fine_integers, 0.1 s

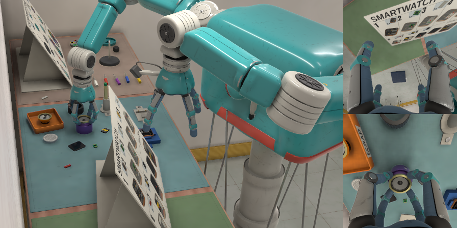R 331 -518 49, 0 1 -100, -41 91 1, 44, tips 0 -28 123, 29 0 123, 0 29 123, -29 0 123. L 416 48 364, 0 0 -100, 0 -100 0, 126, tips 0 73 123, 73 0 123, 0 -73 123, -73 0 123. Base. Camera 1090 857 991, -55 -66 -51, -79 61 5
33093,-51805,4940,-6654,30640,122,4404,0,-2822,12310,2866,0,12294,0,2922,12299,-2858,0,12326,41628,4840,36411,31410,2,-29,12610,0,7273,12312,7281,0,12308,0,-7280,12308,-7280,0,12308,0,0,0

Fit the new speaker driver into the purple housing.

33085,-51790,5269,-6788,30615,125,4918,0,-3119,12309,3217,0,12292,0,3275,12297,-3208,0,12321,41643,4820,36417,31411,3,-17,12610,0,7273,12311,7281,0,12307,0,-7280,12308,-7280,0,12308,-16,0,0
